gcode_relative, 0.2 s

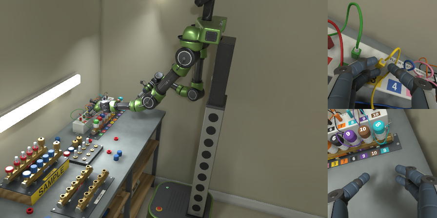R 500 -274 142, 57 0 -82, -14 -98 -10, 50, tips 0 -34 146, 12 33 147, -12 33 147. L 769 55 98, 74 -10 -66, 18 -92 34, 16, tips 0 19 145, 12 -18 146, -12 -10 144. Base. Camera -161 1931 1119, 18 -89 -41, -96 -24 10

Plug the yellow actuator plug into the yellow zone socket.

T1 G91 G1 X-0.4 Y-0.1 Z0.2 A0.0 B0.0 C0.0 S50.0
T2 G91 G1 X-0.4 Y1.0 Z1.3 A0.0 B0.0 C0.0 S26.4
T2 M100 (thumb) 0.0 -1.4 0.3
T2 M100 (middle) 0.0 -4.8 1.2
